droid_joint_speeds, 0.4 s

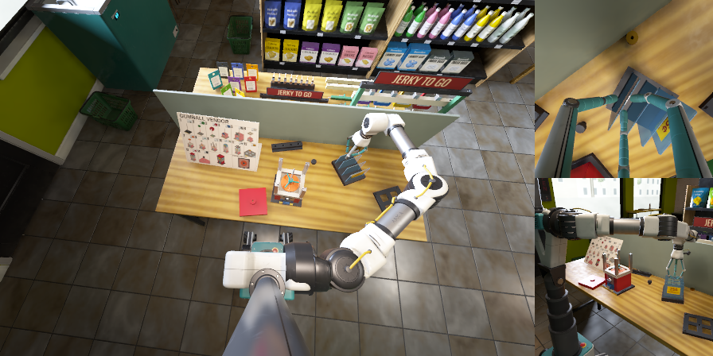R joints 91 56 -108 61 -81 73 -18, 612 -451 108, 0 0 -100, -93 -38 0, 28, tips 0 -20 200, 18 10 199, -18 10 200. Torso joints 364. Base. Camera 60 -9 1124, 36 2 -93, 3 -100 -1

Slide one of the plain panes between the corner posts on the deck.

[0.00, 0.00, 0.00, 0.00, 0.00, 0.00, 0.00, 0.88, 0.000, 0.013, 0.000, -0.012, -0.009, 0.000, 0.012, -0.007, 0.000, 0.000, 0.000, 0.000, 0.000]
